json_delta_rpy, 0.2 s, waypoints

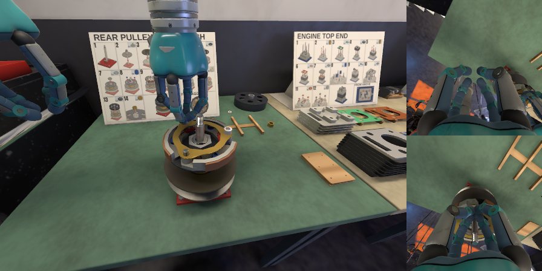R 389 -16 144, 1 0 -100, -32 -95 0, 1, tips 0 -7 121, 8 0 121, 0 8 121, -8 0 122. L 370 181 188, 0 -1 -100, 99 -13 0, 18, tips 0 15 123, 15 0 123, 0 -16 124, -15 0 123. Base. Head -9 38. Camera 160 -14 272, 78 -13 -62, -16 -99 0

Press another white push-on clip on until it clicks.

{"right": {"position": {"x": -0.4, "y": 0.2, "z": -7.3}, "rotation": {"roll": -0.1, "pitch": 0.3, "yaw": 0.1}, "thumb": {"thumb_x": 0.0, "thumb_y": 32.2, "thumb_z": -34.4}, "index": {"index_x": -40.8, "index_y": 0.0, "index_z": -56.7}, "middle": {"middle_x": 0.0, "middle_y": -40.3, "middle_z": -57.1}, "ring": {"ring_x": 40.9, "ring_y": 0.0, "ring_z": -57.7}}, "left": {"position": {"x": 1.2, "y": 0.4, "z": -0.6}, "rotation": {"roll": 0.0, "pitch": 0.1, "yaw": 0.0}, "thumb": {"thumb_x": 0.0, "thumb_y": -0.6, "thumb_z": 0.0}, "index": {"index_x": -0.3, "index_y": 0.0, "index_z": 0.8}, "middle": {"middle_x": 0.0, "middle_y": -0.1, "middle_z": 0.0}, "ring": {"ring_x": -0.4, "ring_y": 0.0, "ring_z": -0.3}}}
